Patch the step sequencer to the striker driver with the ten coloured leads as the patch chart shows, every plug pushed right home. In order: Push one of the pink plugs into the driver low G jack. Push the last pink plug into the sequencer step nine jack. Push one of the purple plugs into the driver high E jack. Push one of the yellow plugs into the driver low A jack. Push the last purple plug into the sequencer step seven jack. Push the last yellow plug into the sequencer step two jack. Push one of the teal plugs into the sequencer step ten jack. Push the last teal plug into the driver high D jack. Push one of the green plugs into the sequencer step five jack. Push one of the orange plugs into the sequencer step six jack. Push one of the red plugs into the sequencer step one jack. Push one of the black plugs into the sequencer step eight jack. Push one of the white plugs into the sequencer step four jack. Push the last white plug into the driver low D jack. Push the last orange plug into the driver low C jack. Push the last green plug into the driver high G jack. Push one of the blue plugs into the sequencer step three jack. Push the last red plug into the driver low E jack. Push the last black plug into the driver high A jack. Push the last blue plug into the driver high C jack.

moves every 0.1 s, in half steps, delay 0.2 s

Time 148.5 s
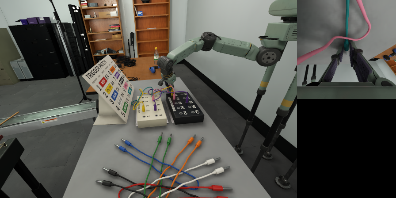C530 R534606475522585548439473575018e595536494

hold
R497502499
hold
R500502500500500500482
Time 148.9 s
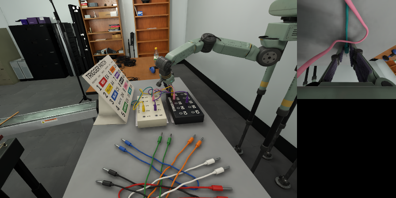C530 R532606474522585548439473575018e594537491

R500502500
hold
hold
hold
hold
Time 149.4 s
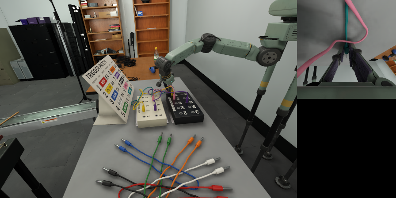C530 R532606474522585548439473575014e594537491

hold
hold
R494490507
R486480519
R475476534
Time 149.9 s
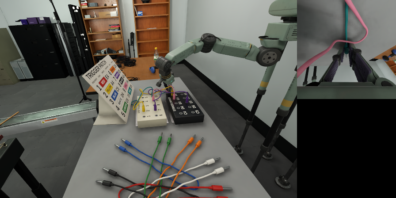C530 R532605474522585548439473575013e594537491

R465480547
R456488557
R452492563
R455496559
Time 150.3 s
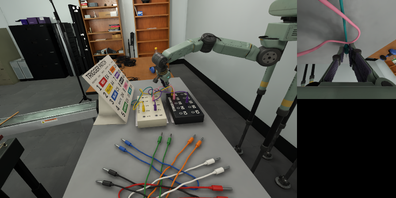C530 R525601483523585548439474575013e593538490

R459498553
R467500541
R477500533
R486500519
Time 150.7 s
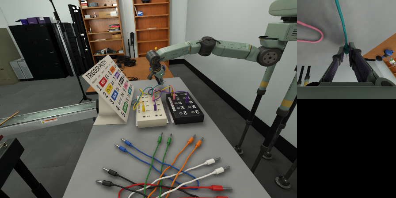C530 R517601494523585548439474575013e591543485

R494498507
hold
hold
hold
